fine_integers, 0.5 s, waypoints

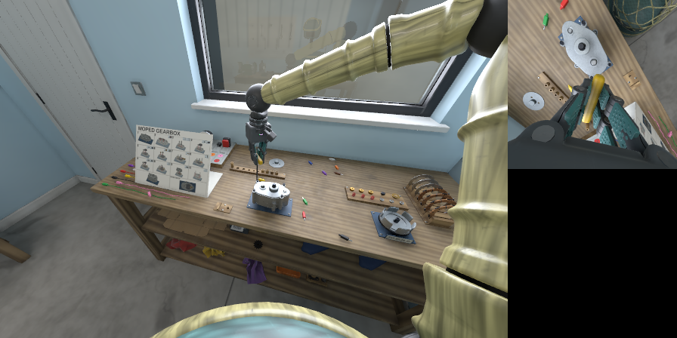R 697 -97 228, 0 1 -100, -24 97 0, 15. Base. Camera 136 -11 617, 78 -10 -62, -13 -99 0
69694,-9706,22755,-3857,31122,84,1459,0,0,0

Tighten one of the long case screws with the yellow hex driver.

69701,-9778,22762,-19628,24400,7,0,17,1,1
